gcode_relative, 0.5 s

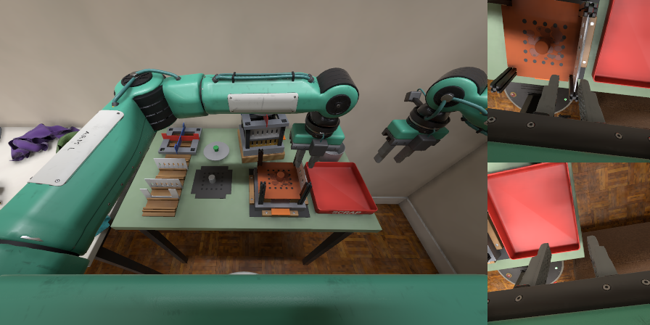R 471 -425 186, 1 0 -100, -1 -100 0, 48. L 449 -174 191, 0 0 -100, -6 -100 0, 26. Base. Head 0 50. Camera 131 -4 576, 64 0 -77, 0 -100 0

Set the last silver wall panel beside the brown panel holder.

T1 G91 G1 X0.0 Y0.3 Z0.1
T2 G91 G1 X1.1 Y-11.4 Z-22.5 A-0.2 B0.3 C1.8 S25.8
